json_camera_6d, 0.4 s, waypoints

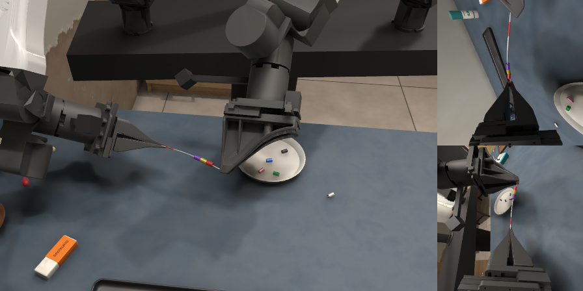R -92 -1 651, 85 23 48, -27 96 3, 0. L 10 28 603, -15 98 -15, 26 18 95, 5. Camera 525, 1 -72 -70
{"right": {"position": [-0.092, -0.001, 0.651], "rotation": [0.452, 0.152, -0.879, -0.274, 0.961, 0.025], "gripper": 0.000}, "left": {"position": [0.010, 0.028, 0.603], "rotation": [-0.954, -0.107, 0.280, 0.258, 0.183, 0.949], "gripper": 0.005}}

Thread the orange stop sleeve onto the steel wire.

{"right": {"position": [-0.092, -0.001, 0.651], "rotation": [0.452, 0.152, -0.879, -0.274, 0.961, 0.026], "gripper": 0.000}, "left": {"position": [0.009, 0.028, 0.604], "rotation": [-0.952, -0.121, 0.281, 0.258, 0.179, 0.949], "gripper": 0.000}}
